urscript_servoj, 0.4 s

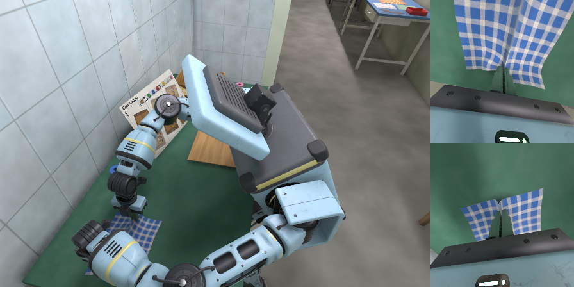R joints 132 1 -122 70 116 -66 172, 562 6 38, -1 1 -100, -92 38 2, 2. L joints 113 24 -88 65 84 -87 -70, 634 181 38, 0 1 -100, -93 37 0, 2. Torso joints 372. Base. Camera 371 554 912, -15 -71 -68, -98 18 3
servoj([2.3070, 0.0149, -2.1281, 1.2239, 2.0183, -1.1437, 3.0080]) # right
rq_move(250) # right
servoj([1.9678, 0.4191, -1.5358, 1.1428, 1.4736, -1.5172, -1.2200]) # left
rq_move(250) # left
set_torso([0.372])
set_base([0.000, 0.000, 0.0000])

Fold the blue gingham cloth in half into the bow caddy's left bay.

servoj([2.3708, 0.0344, -2.0811, 1.2391, 2.0476, -1.2150, 3.0043]) # right
rq_move(255) # right
servoj([2.0415, 0.4274, -1.5321, 1.1628, 1.5221, -1.5781, -1.2110]) # left
rq_move(255) # left
set_base([0.000, 0.000, 0.0001])
